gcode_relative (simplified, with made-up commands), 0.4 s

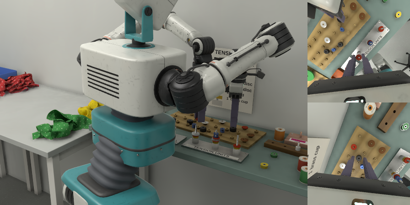R 486 -73 51, 0 0 -100, -83 -55 0, 35. L 306 -53 109, 0 0 -100, -45 -89 0, 24. Base. Camera -616 -873 585, 62 72 -33, 76 -65 0

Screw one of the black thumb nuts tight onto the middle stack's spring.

T1 G91 G1 X0.0 Y0.0 Z-10.1
T2 G91 G1 X-7.1 Y3.5 Z-8.0 A0.0 B0.0 C0.0 S17.0
